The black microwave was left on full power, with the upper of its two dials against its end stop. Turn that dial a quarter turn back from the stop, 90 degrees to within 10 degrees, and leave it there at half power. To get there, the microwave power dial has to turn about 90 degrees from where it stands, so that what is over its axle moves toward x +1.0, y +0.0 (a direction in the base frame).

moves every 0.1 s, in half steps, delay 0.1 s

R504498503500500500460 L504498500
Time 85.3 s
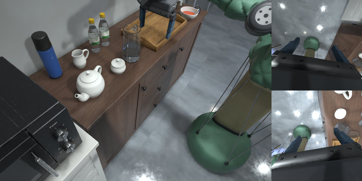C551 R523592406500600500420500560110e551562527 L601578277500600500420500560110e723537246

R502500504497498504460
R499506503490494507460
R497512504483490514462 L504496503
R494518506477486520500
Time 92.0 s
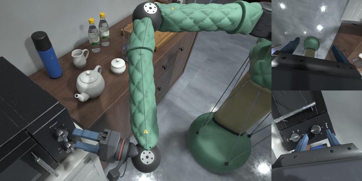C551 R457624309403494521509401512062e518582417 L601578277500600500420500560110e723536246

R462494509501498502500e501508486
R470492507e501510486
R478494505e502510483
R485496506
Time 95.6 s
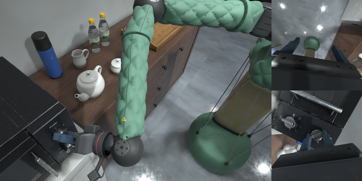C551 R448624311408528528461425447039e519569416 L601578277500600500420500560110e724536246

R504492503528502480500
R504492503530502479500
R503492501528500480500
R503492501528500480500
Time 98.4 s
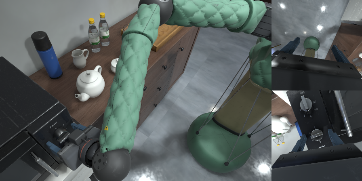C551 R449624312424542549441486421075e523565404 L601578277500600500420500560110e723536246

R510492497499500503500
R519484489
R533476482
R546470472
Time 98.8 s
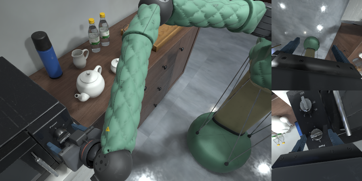C551 R451623310423542549441485421075e523564403 L601578277500600500420500560110e724536246

R561464465
R572460456e520490446
R575458454e524488439
R579454452e525490436
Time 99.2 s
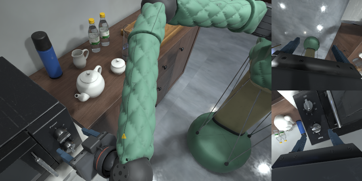C551 R464616302423542549441485420075e526560397 L601578277500600500420500560110e723536246

R569460460e522496445
R552468470e519500451
R531482485e514506458
R515490494
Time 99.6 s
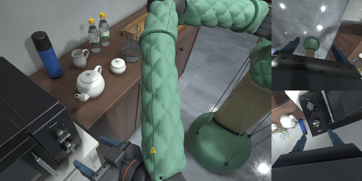C551 R477609294423542549441485421075e529557391 L601578277500600500420500560110e723536246

hold
hold
hold
hold
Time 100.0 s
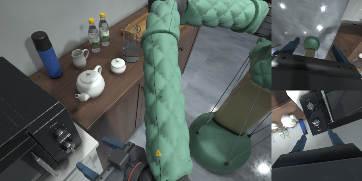C551 R477608293423542549441485421075e529556391 L601578277500600500420500560110e723536246

hold
hold
hold
hold
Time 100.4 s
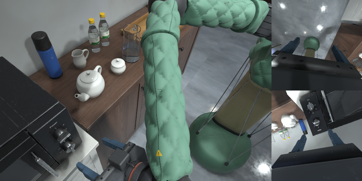C551 R477608293423542549441485421075e529556391 L601578277500600500420500560110e723536246

hold
hold
hold
hold
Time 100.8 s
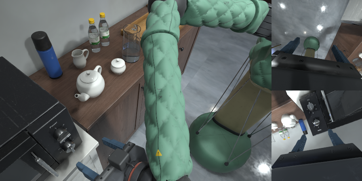C551 R477608293423542549441485421075e529556391 L601578277500600500420500560110e723536246

done
